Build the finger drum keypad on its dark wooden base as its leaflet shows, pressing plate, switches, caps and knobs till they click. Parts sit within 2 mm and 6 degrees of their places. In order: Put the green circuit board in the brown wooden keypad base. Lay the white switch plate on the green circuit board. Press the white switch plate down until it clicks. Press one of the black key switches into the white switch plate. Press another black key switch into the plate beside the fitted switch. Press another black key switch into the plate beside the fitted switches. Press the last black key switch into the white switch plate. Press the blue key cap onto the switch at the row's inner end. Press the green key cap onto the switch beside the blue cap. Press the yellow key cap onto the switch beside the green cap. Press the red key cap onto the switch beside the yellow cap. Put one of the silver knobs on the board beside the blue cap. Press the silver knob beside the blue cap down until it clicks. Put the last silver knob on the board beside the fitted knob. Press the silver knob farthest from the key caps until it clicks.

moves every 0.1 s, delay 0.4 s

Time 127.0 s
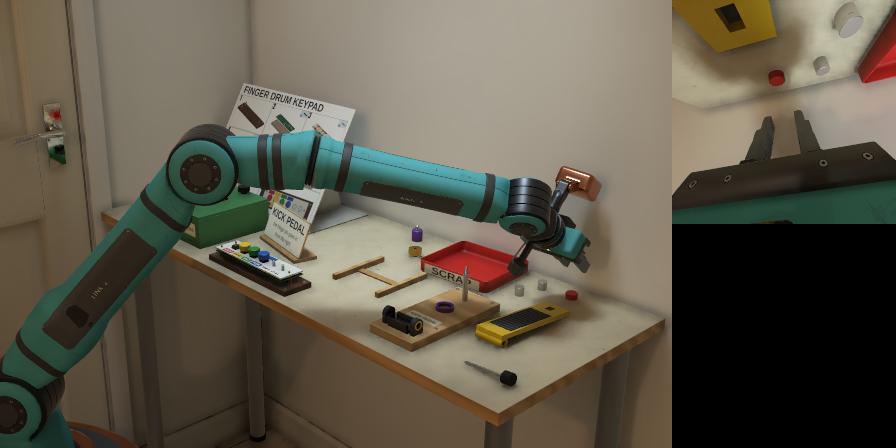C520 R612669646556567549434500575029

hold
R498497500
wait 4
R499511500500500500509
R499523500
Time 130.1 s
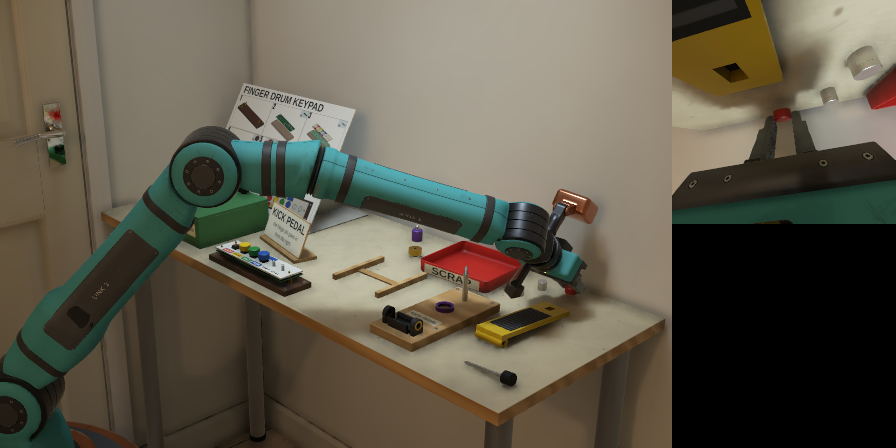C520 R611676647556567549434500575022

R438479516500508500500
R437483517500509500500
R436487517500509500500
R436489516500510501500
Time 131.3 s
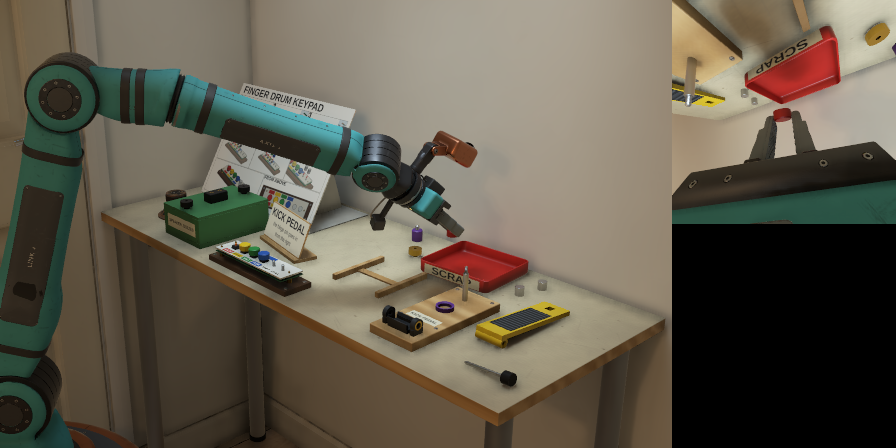C520 R551656663568567529461500592022

R436499517500511501500
R436499517500511501500
R435500517500511500500
R435501517500511500500
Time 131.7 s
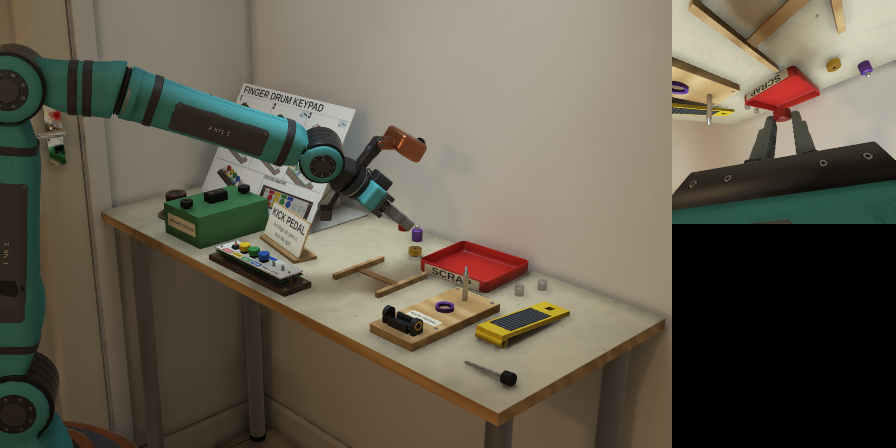C520 R528655669572566519474500597022

R435501517500510500500
R435502517500510500500
R435503517500509500500
R435504517500509501500
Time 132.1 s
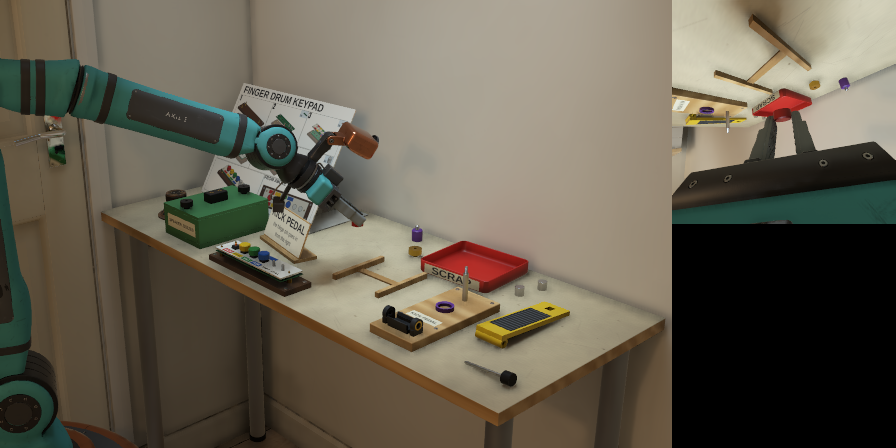C520 R505655676574567509487500599022

R435505517501508501500
R436507517501507501500
R439509517
R444513516500502501500
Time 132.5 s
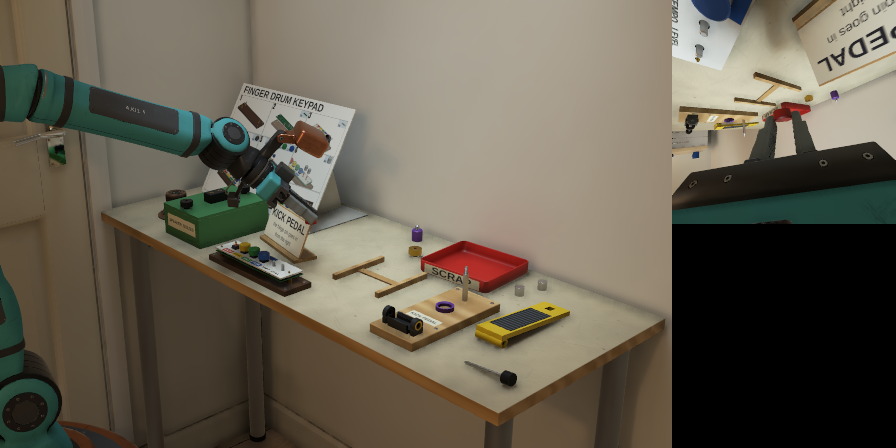C520 R485656681575566501498500600022

R455516512
R466517509
R480515505
R490512503
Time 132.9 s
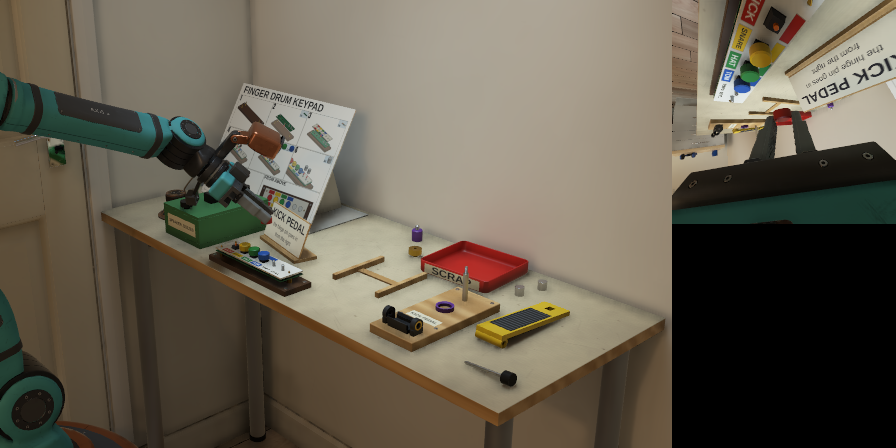C520 R460659688575566495507499600022

R496507500
hold
hold
hold
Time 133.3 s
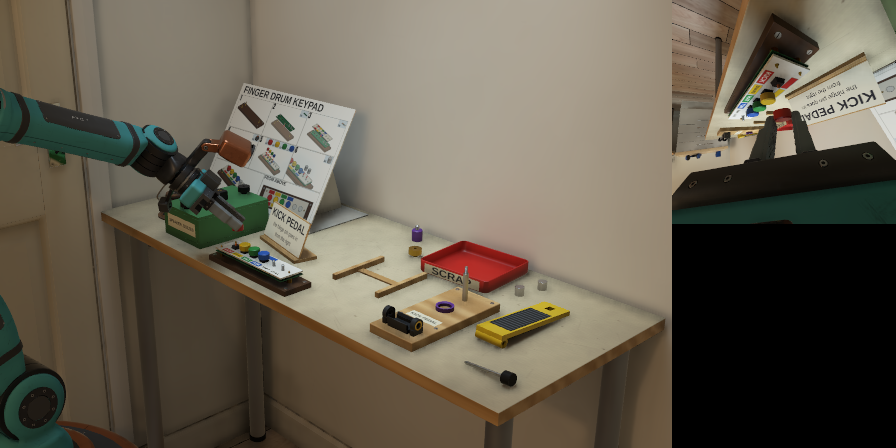C520 R449664691575566495507500600022

hold
hold
hold
R500499500
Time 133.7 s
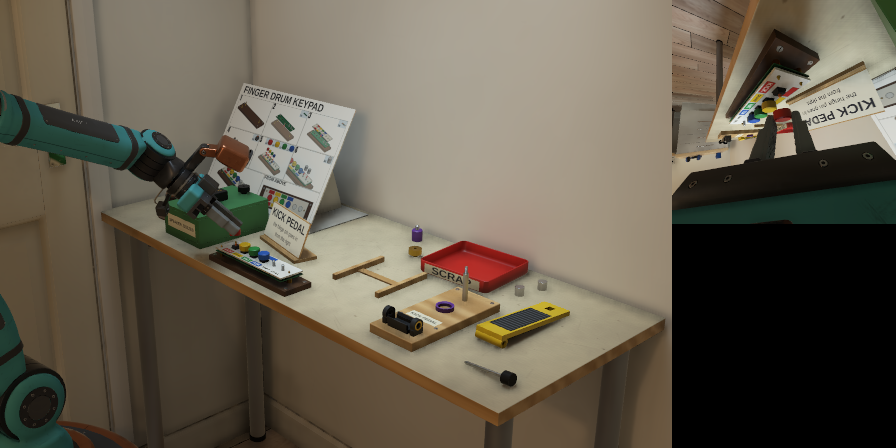C520 R448666691574567495507500600022

hold
hold
R500500499
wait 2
R499504499
R499509499500501500500
R499511499
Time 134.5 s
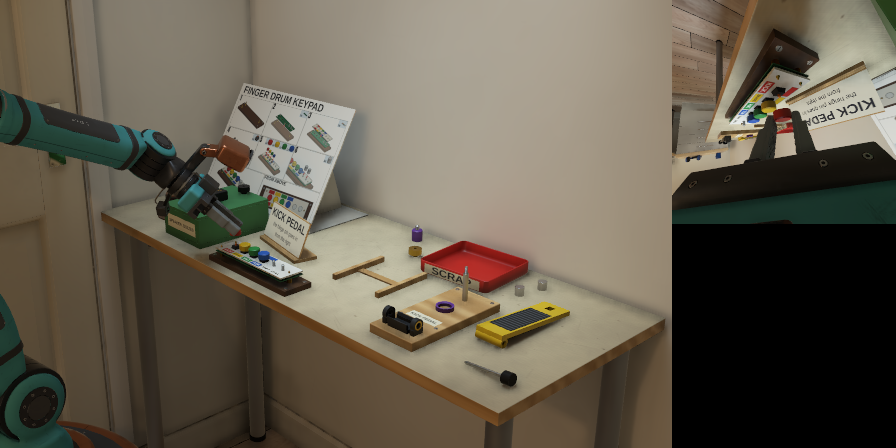C520 R448667691574567495507500600022

R500509499
R499507499
R499505499
R499504499
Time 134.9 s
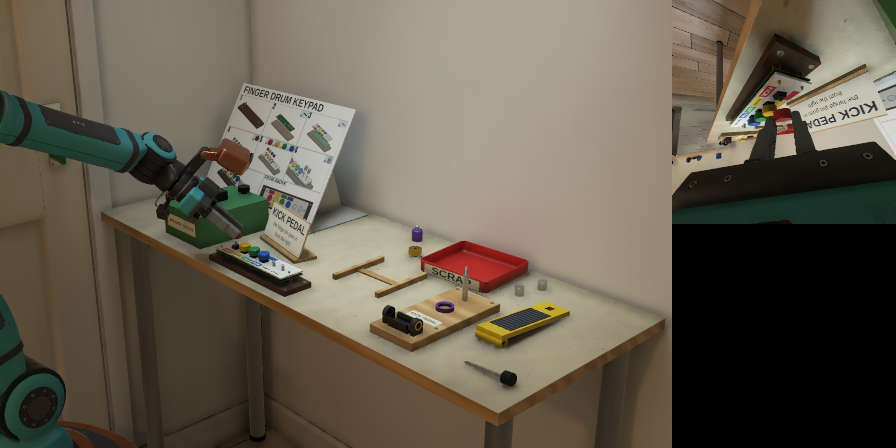C520 R448669691574567494508500600022

R500503499
hold
hold
hold
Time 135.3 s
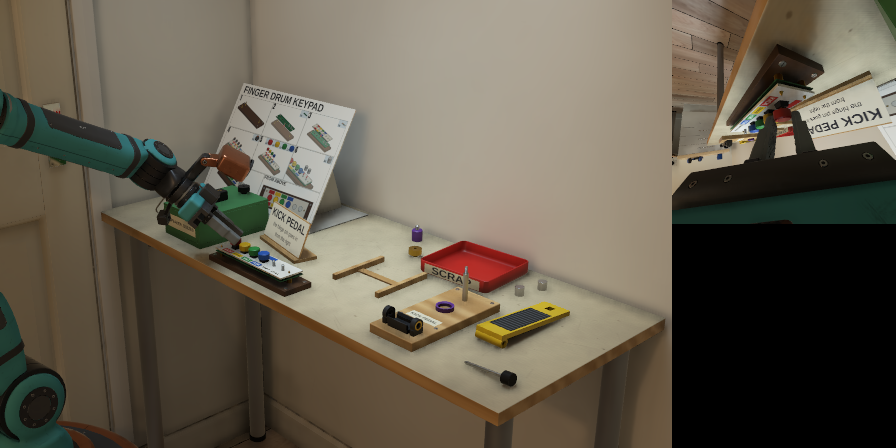C520 R448672691574567494508500600022

R500502499
R500504499
R501506498
R501506498
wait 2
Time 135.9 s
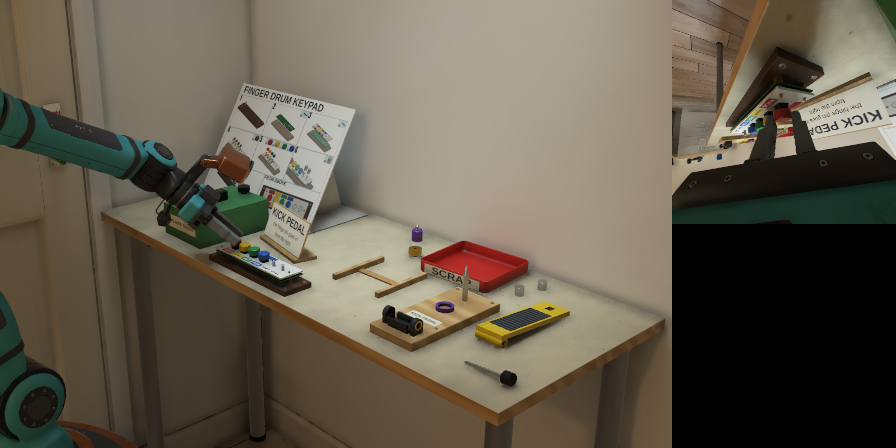C520 R448672692574567495508499600022

R501504498499500501500
R500502498
R500499498
R500496498
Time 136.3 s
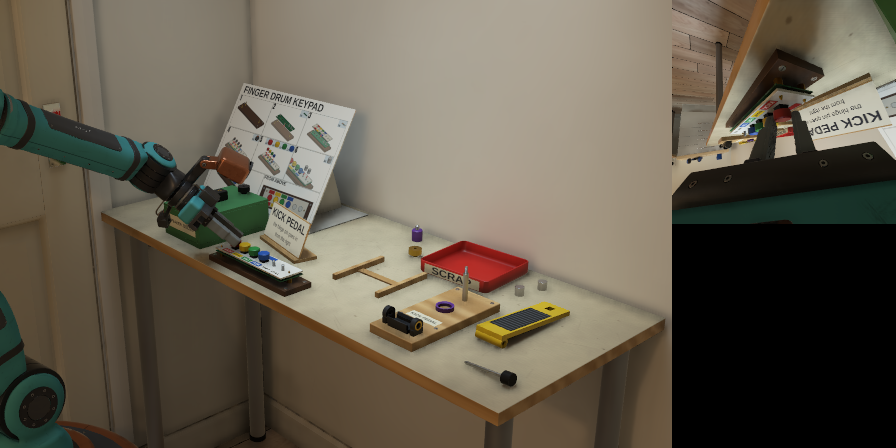C520 R448672692575566495508499600022

hold
hold
hold
R499496498500500499510
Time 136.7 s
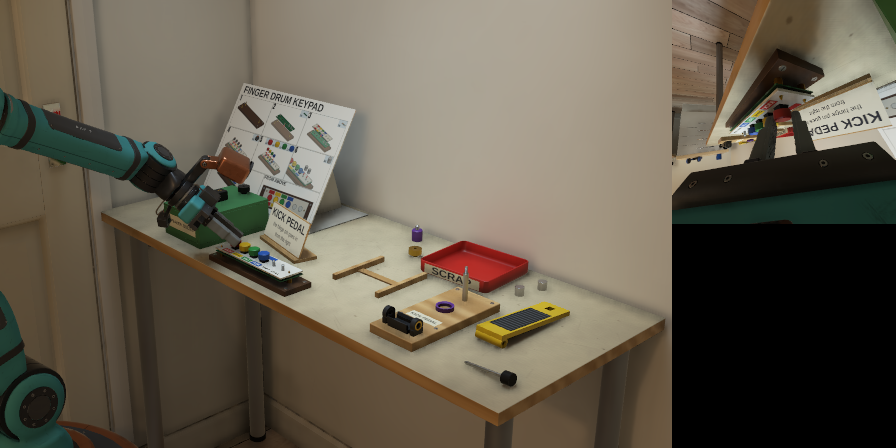C520 R448672692574567495507500600022

R499496498500500499507
hold
hold
hold
hold
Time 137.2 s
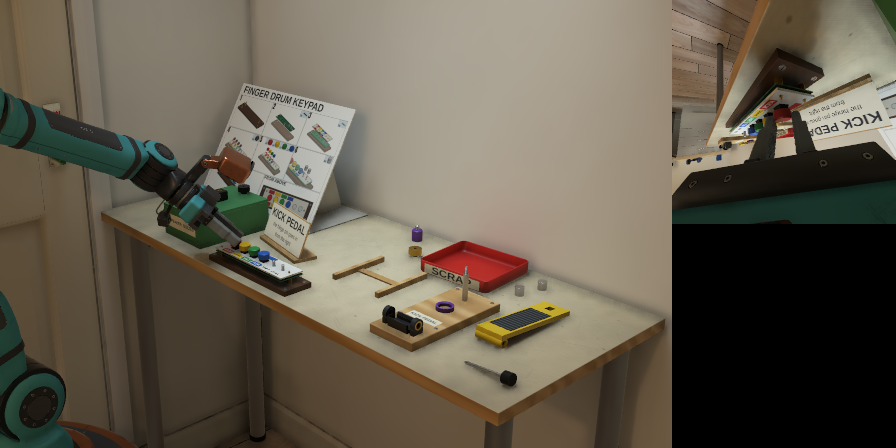C520 R448672691574567495507499600032

R501492499
R504485498
R512477496
R522474492
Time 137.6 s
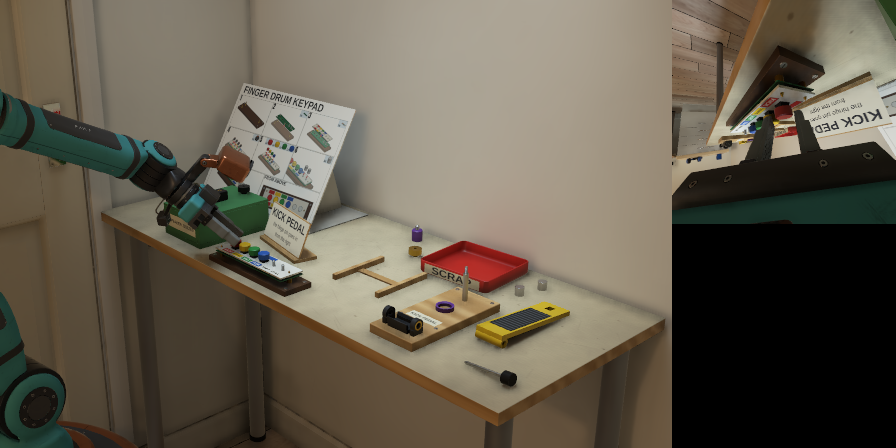C520 R448672691574567495507500600029

R537475488500499501500
R549478485500498501500
R557483482500497501500
R560487481500496500500
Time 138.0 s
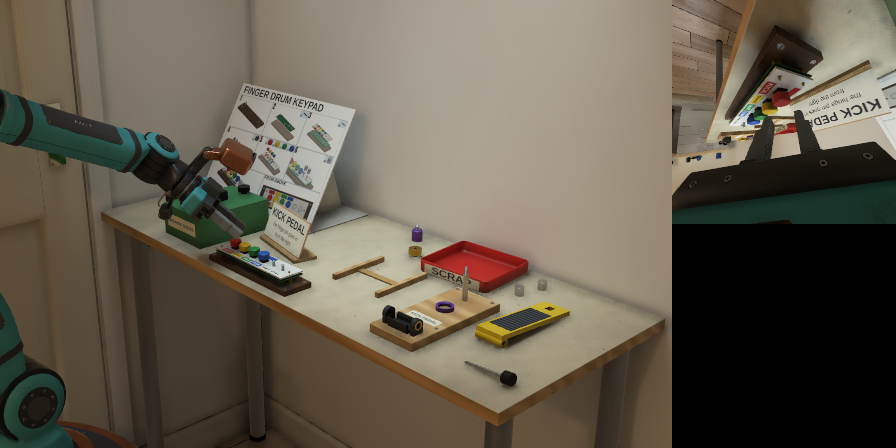C520 R452665690574567495507500600029

R561491480500496500500
R561493481500496500500
R561494481500496500500
R561495481500496500500
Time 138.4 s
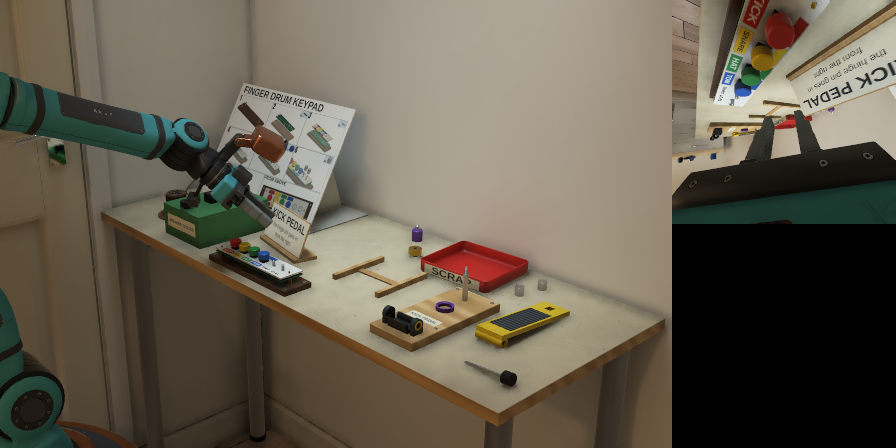C520 R471659685573568497504500600029

R561497481500495500500
R561498481500495500500
R562498481500495501500
R561498481500495501500
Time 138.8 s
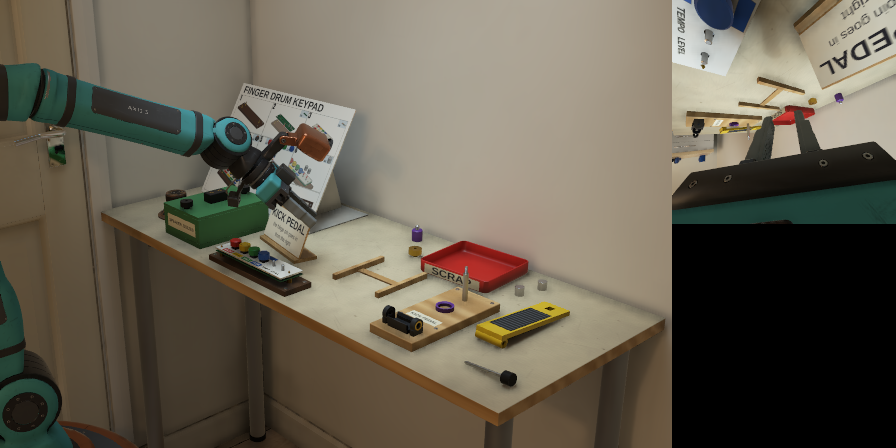C520 R490657679572569501499500600029

R561498482500495501500
R561499482500495500500
R561499481500495500500
R560500481499496500500
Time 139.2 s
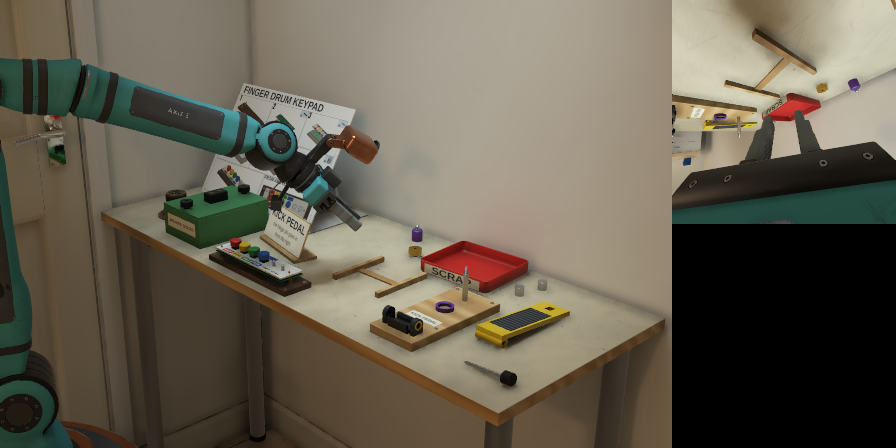C520 R515657671571570506492500600029

R560500481499496500500
R560501482500496500500
R560502482500496500500
R560503482500496500500
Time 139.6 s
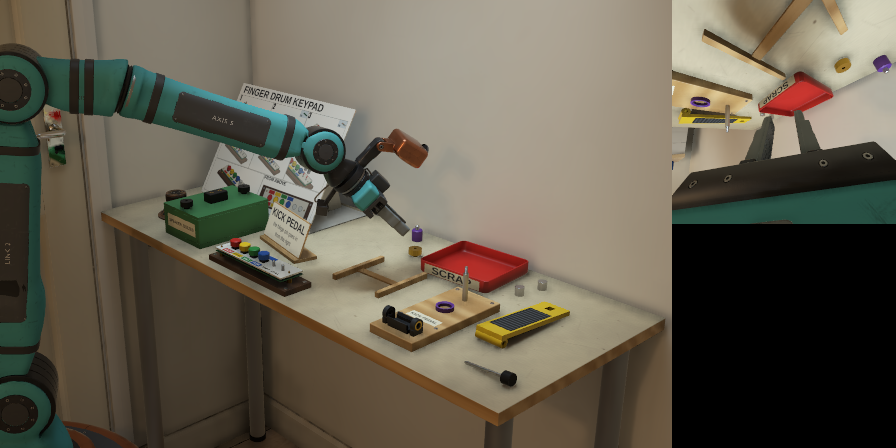C520 R535657665570571510487499599029

R560504482500496500500
R559505481500497500500
R556508483500498500500
R551510484
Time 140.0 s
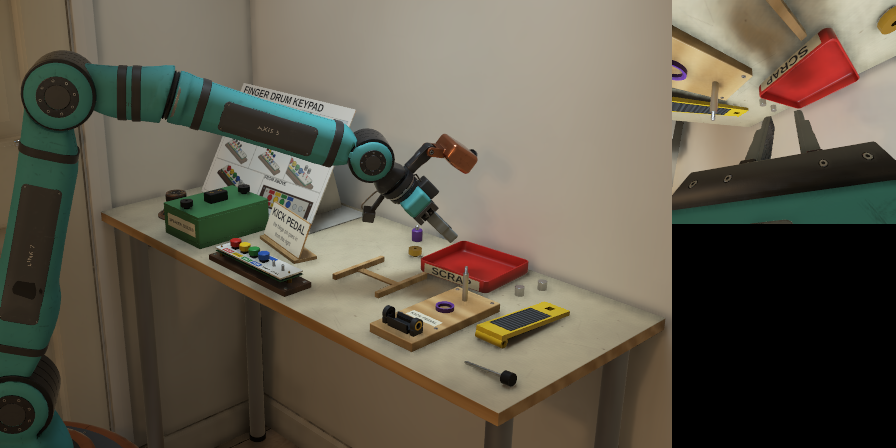C520 R559658658568572513481500598029

R541514488
R529515491
R516513494
R507509497
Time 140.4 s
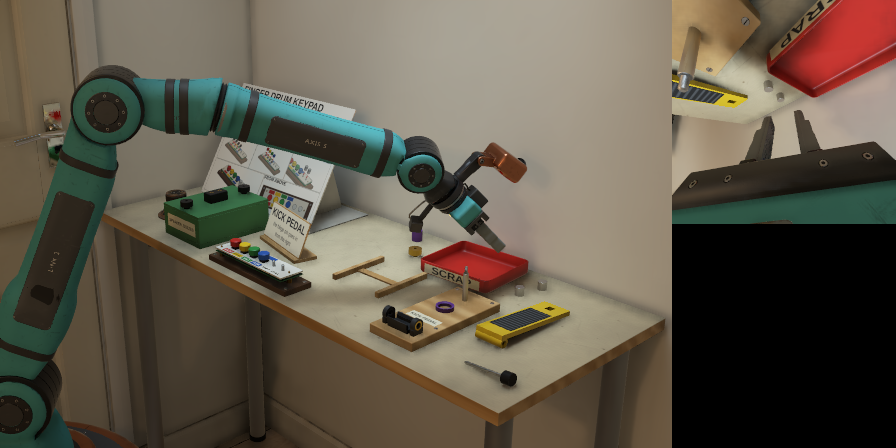C520 R580662652567573515478500598029

R501504499
hold
hold
hold
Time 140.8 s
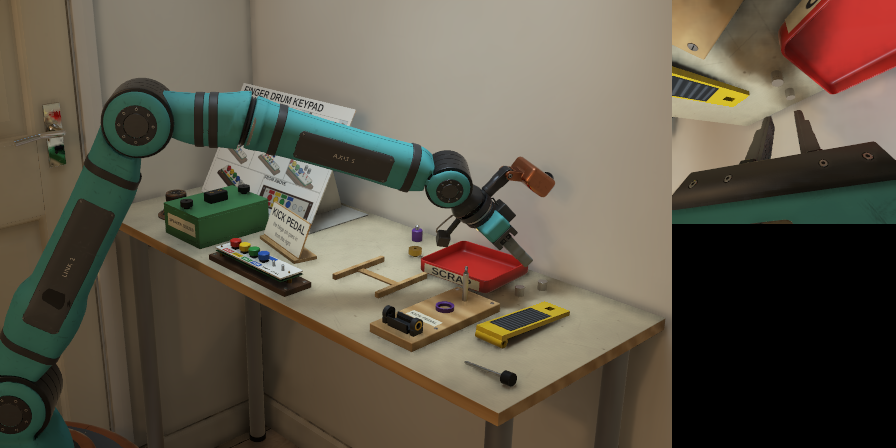C520 R588667649567573515478500598029

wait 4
R498497500
hold
hold
hold
R500512501500500500503
R500524502
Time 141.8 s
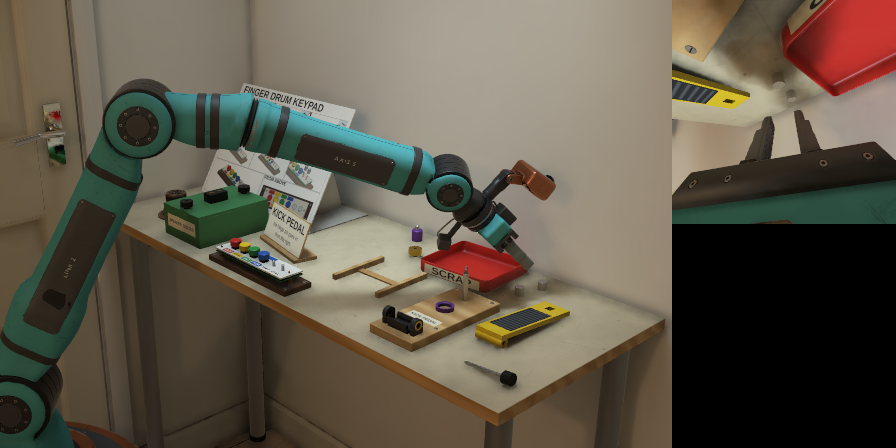C520 R588668649567572515478500598029

R500532502
R499528501
R498520500
R498514499
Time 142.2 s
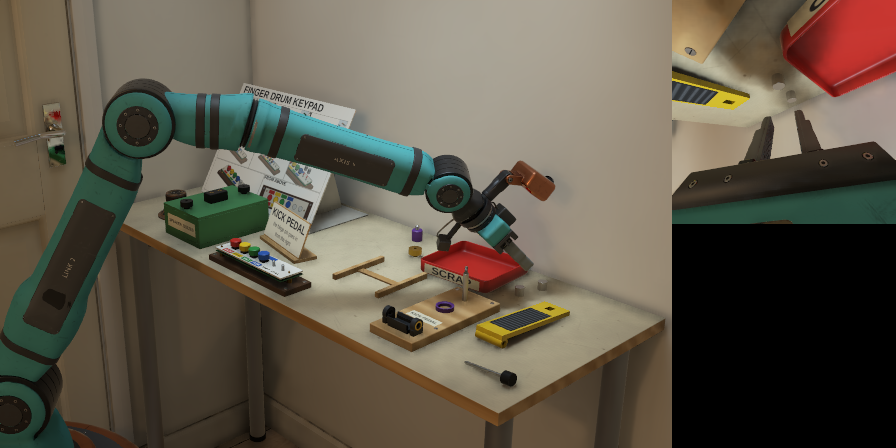C520 R588670649567572515478500598032

hold
R499502499
hold
hold
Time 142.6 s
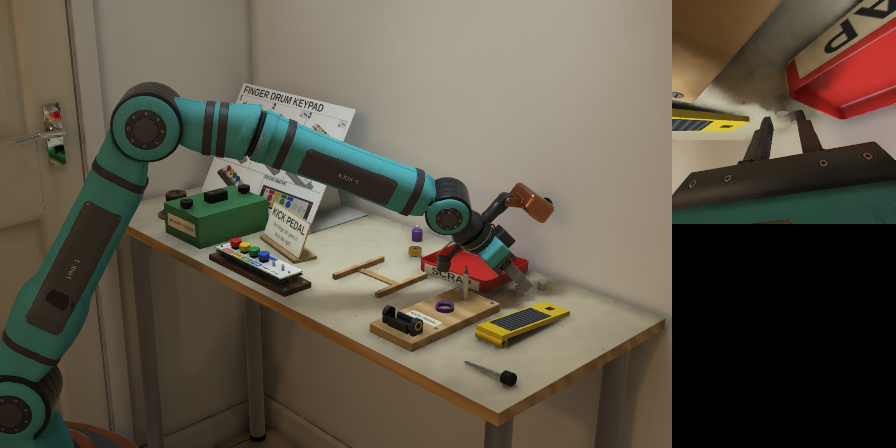C520 R589681650567572515478500598032

R499498500500499500468
hold
hold
hold
hold
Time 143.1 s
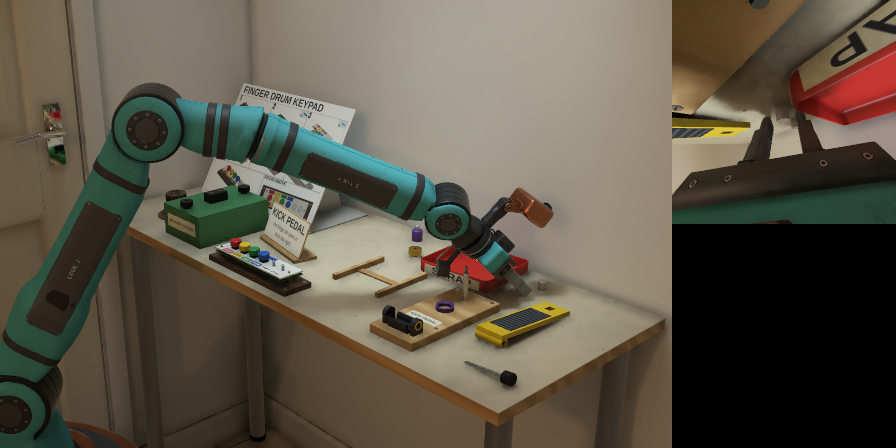C520 R589682650567573515478500598022

hold
R498491500
R496484501
R490473501500501500500
R482466502500502500500
R468462503500503500500
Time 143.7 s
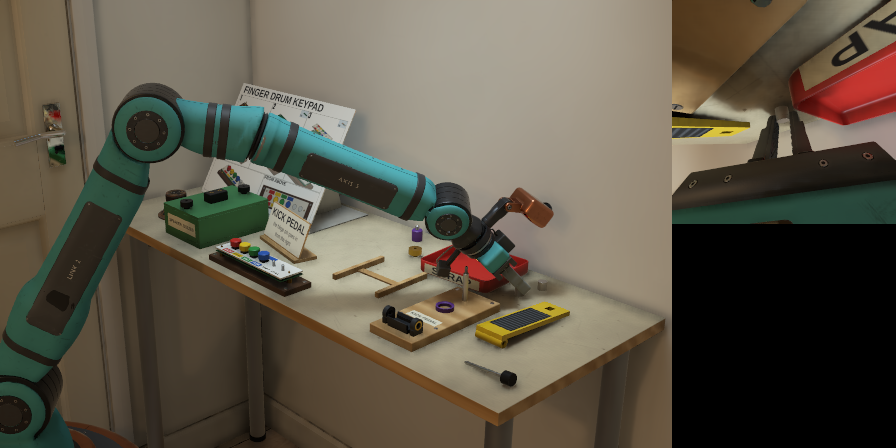C520 R589681650567573516478500597017

R456463505500504500500
R445468507500506500500
R440474508500506500500
R437480509500507500500
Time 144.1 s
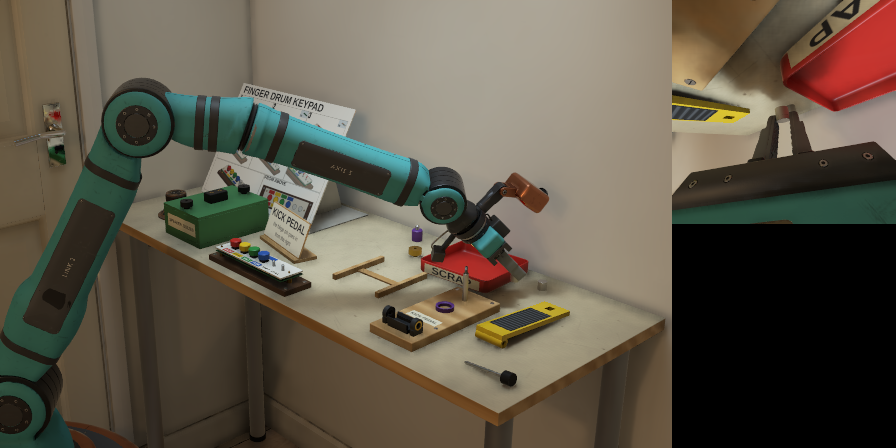C520 R583671650567573514479500598017

R436484508500507500500
R436487508500508500500
R436490509500508501500
R435492509500508501500
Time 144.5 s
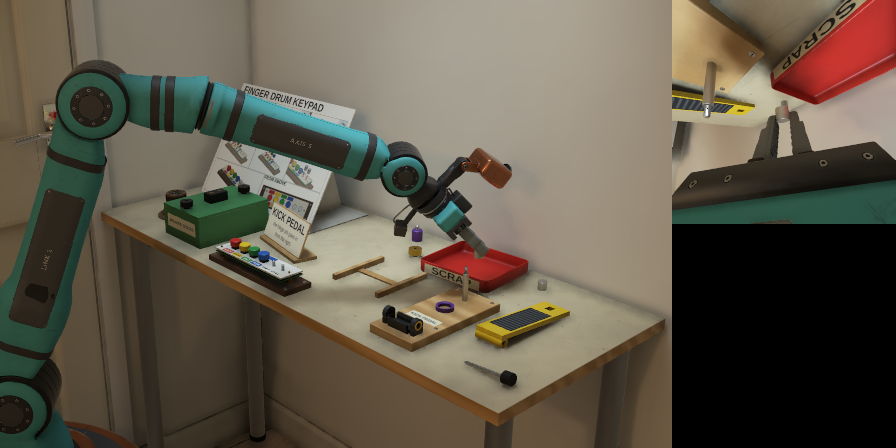C520 R566662653568572510486500599017

R435493509500508501500
R435494509500508500500
R435495509500508500500
R435496509500508500500
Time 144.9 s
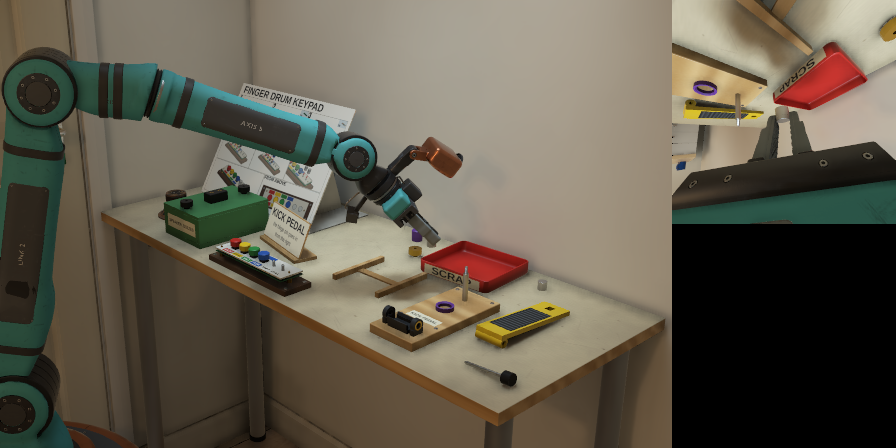C520 R541658656569572503496499600017

R434497509500508501500
R434498509500508501500
R435500510500507501500
R435502509500506501500
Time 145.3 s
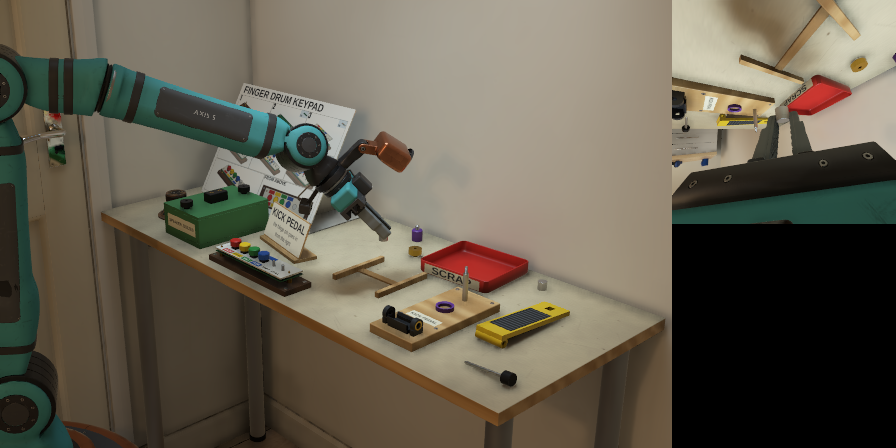C520 R518656660569572496506499600017

R436504509500505501500
R438507509500504501500
R444510508500503500500
R455515507
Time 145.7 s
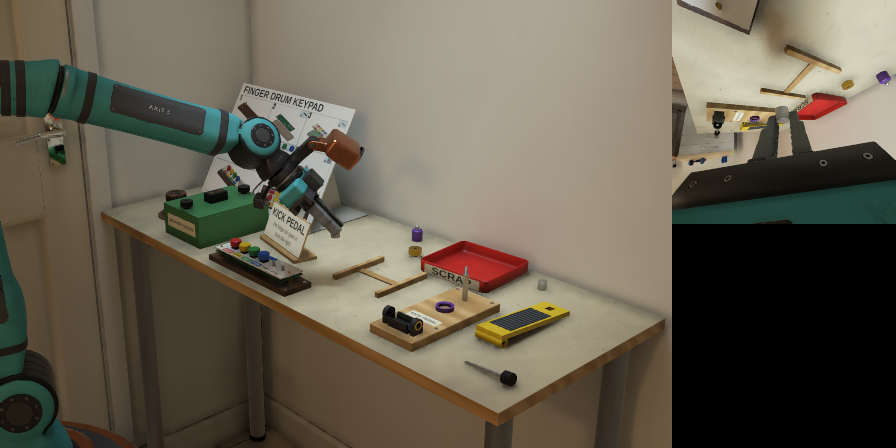C520 R495657663568572490515499599017

R467517504
R481516502
R491511501
R497506500
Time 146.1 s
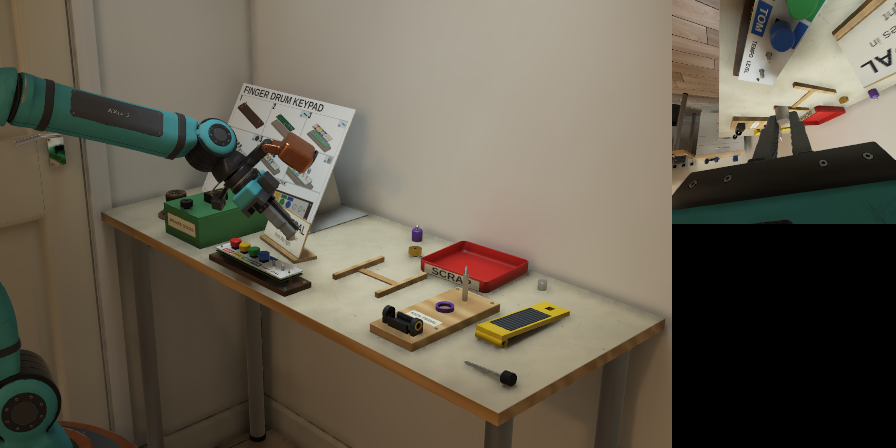C520 R474660666568572487520499598017

R499502500
hold
hold
hold
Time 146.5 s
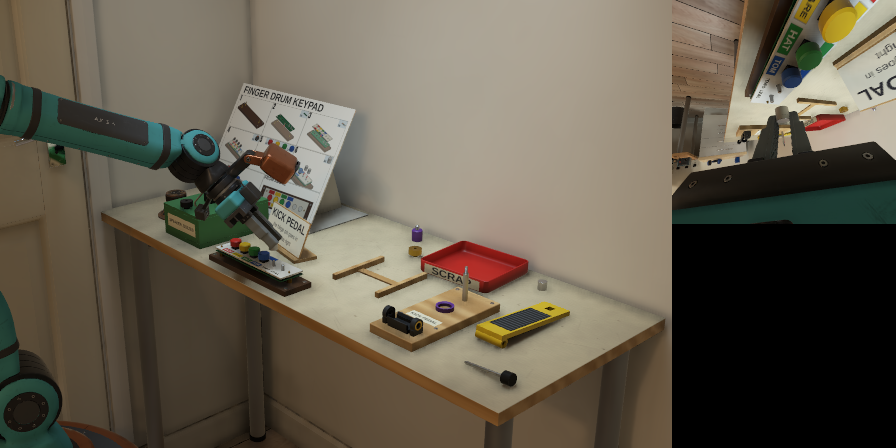C520 R470665667568572487520500598017

hold
R500499499
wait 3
R500505500500500502500
R500511501501501503500
R500513501
R499510500
R499507499
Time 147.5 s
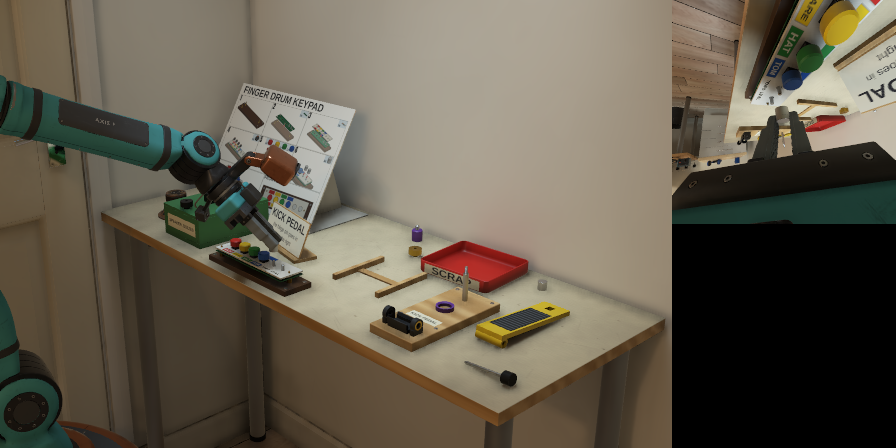C520 R470666667567573487520500598017

R499506500
R499507500
R499508500
R499506499
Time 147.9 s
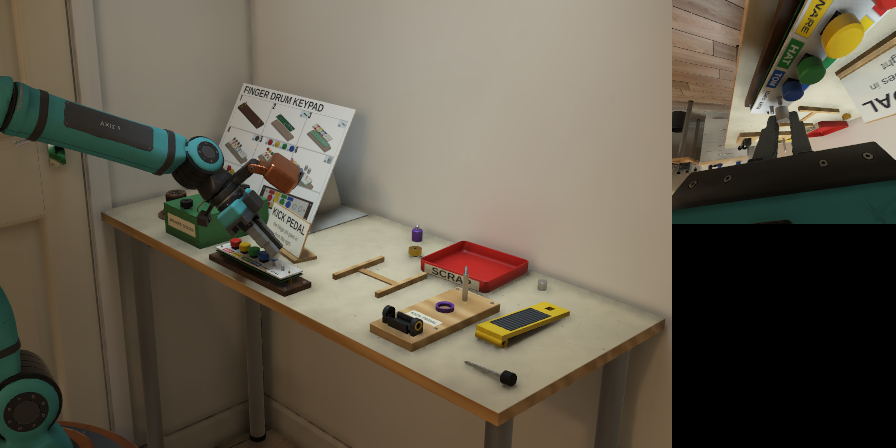C520 R470670667566574487520499598017

hold
hold
hold
R499499500500500500510
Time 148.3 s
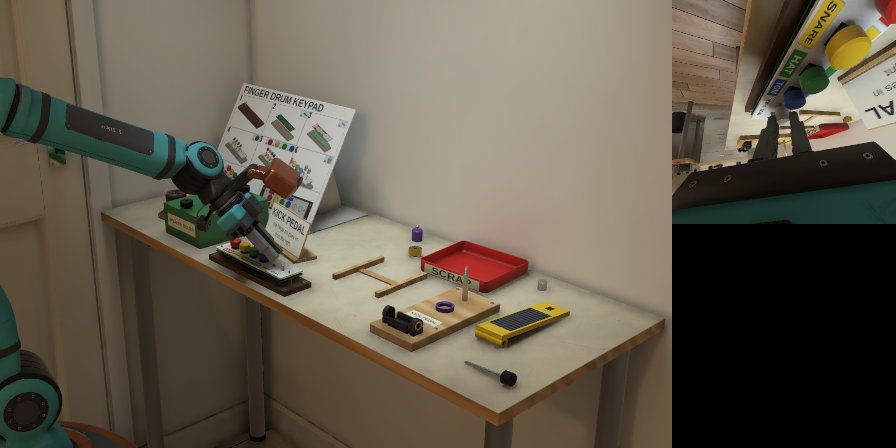C520 R470673667566574487520499598017

R499499500500500500507
hold
hold
R500497499
R500493499
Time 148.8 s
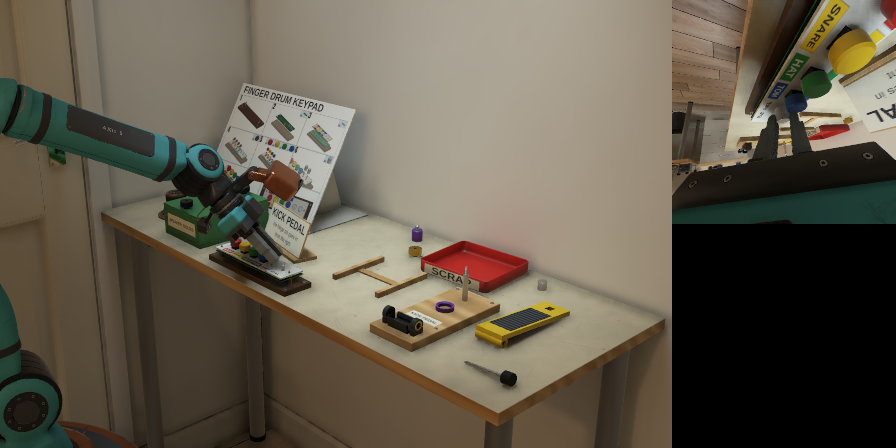C520 R470673667566574487520499598027

R500489499
R499488499
R499491500
R499495500
